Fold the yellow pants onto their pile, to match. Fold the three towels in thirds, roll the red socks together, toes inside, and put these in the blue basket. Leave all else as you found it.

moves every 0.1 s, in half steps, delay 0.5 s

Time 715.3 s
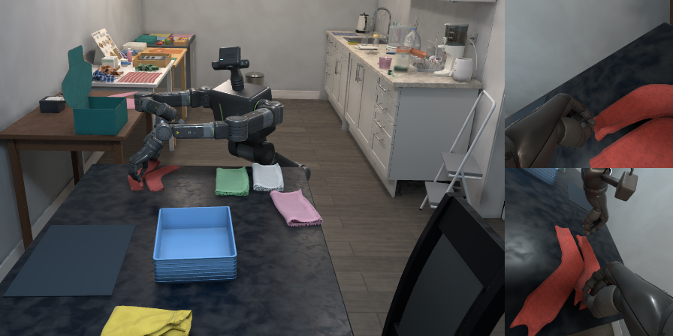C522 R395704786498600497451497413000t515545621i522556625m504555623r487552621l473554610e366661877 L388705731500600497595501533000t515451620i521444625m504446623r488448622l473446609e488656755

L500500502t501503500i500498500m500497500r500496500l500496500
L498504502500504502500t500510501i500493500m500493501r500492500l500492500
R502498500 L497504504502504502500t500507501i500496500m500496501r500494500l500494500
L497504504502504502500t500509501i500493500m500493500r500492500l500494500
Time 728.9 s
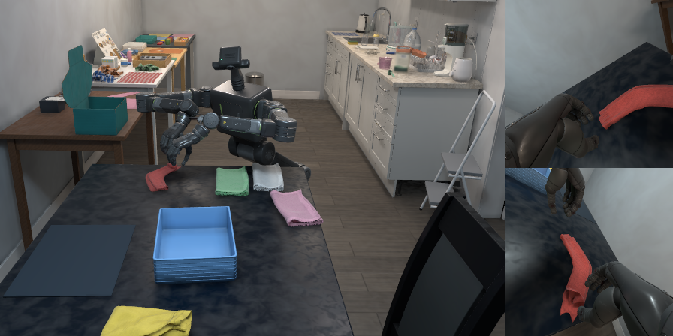C522 R415698790494599491441489420039t515520624i521574626m504574625r487575621l472576610e371658864 L428688734483598493593519531029t515475624i521431625m504431625r488431622l472429609e537653745

hold
R499498504
hold
hold
hold
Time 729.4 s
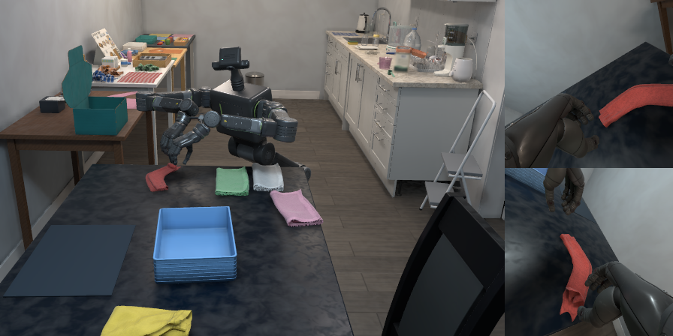C522 R415698790494599491441490420039t515520624i521574626m504574625r487575621l472576610e370657864 L429687734484598494593518531029t515475624i521431625m504431625r488431622l472429609e538653745

R503504507498498502500t500496500i500503500m500503500r500503500l500503500
R505510509495498503500t500497500i500502500m500502500r500502500
R506512511495496503500t500494500i500505500m500505500r500505500l500506500
R506512511495496505500t500498500i500501500m500502500r500502500l500502500
R506512511493496505500t500494500i500506500m500506500r500506500l500506500
R506514511493498505500t501498500i500502500m500501500r500501500l500501500
R504512511493498503500t501493500i500507500m500506500r500506500l500506500
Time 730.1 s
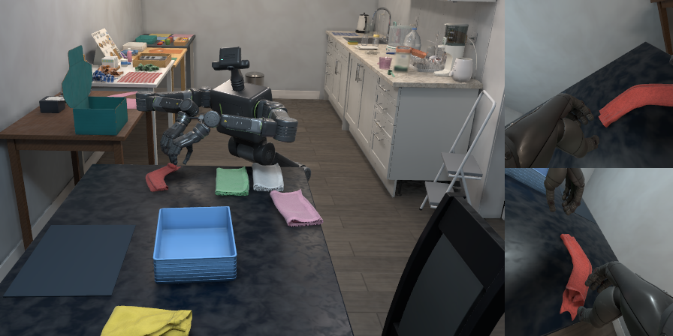C522 R415699791493599491442489420042t515519624i521576626m504576625r487576621l472578610e370657865 L429687734484598494593517531029t515475624i521431625m504431625r488431622l472429609e538653745

R506514511495496503500t500498500i500501500m500501500r500501500l501501499
R507514509495496503500t500493500i500506500m500507500r500507500l501506499
R507512509493496505500t500498500i500502500m500502500r500502500l500501499
R506512511493498505500t500493500i500507500m500507500r500507500l500503500
